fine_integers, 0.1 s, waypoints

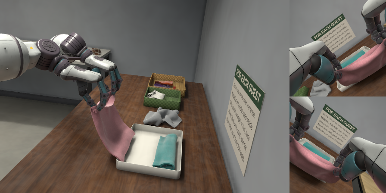R 953 -26 1030, 34 -1 -94, 94 4 34, 1, tips 23 47 152, 29 69 154, 6 67 154. L 958 151 1029, 34 -1 -94, -94 9 -34, 0, tips 22 -48 152, 30 -69 155, 6 -67 154. Base. Camera 1219 -923 1402, -10 94 -33, 99 14 9
95325,-2613,102987,19806,20666,3362,113,2263,4667,15240,2946,6898,15435,556,6742,15397,95843,15124,102876,-19371,21207,-3521,0,2238,-4774,15231,3038,-6886,15506,600,-6705,15371,0,0,0

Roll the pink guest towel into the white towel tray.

93343,-2884,100987,19803,20668,3361,0,2310,5722,14899,2954,6120,15136,588,6476,15299,93861,14853,101876,-19368,21207,-3520,0,2237,-5729,14948,2935,-6069,15169,620,-6383,15214,91,29,3
